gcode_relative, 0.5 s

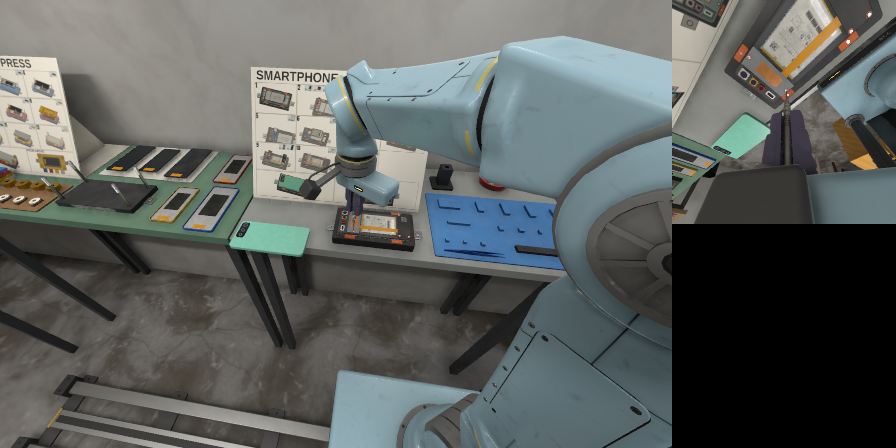R 385 214 100, 1 -1 -100, -55 -84 0, 7. Base. Head 8 46. Camera 19 196 427, 69 10 -72, 14 -99 0

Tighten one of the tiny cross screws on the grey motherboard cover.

G91 G1 X2.0 Y-3.1 Z0.0 A0.4 B0.1 C-53.2 S0.5
